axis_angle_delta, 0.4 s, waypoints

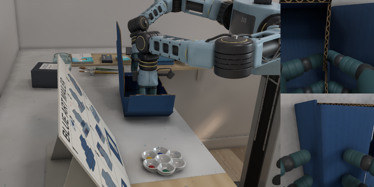R 473 -78 69, 0 56 -83, -1 83 56, 37, tips 19 -27 111, 19 26 111, -19 27 111, -19 -27 111. L 474 138 40, 0 0 -100, -1 100 0, 0, tips 19 4 130, 19 -10 119, -19 -7 112, -19 6 111. Base. Camera 623 1107 486, -12 -92 -38, -99 11 5

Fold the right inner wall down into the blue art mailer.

right position: 0.1 0.0 -2.6; rotation: -1.00 -0.03 0.00 16.4; gripper: 3.8; thumb: 0.0 -0.1 0.0; index: 0.0 0.2 0.1; middle: 0.0 0.0 0.0; ring: 0.0 -0.1 -0.1
left position: 0.0 0.0 -0.2; rotation: -0.71 0.71 0.03 0.3; thumb: 0.0 -1.5 -0.9; index: 0.0 0.8 -0.3; middle: 0.0 1.0 -0.7; ring: 0.0 -1.0 -0.7
base: 0.0 0.0 0.0
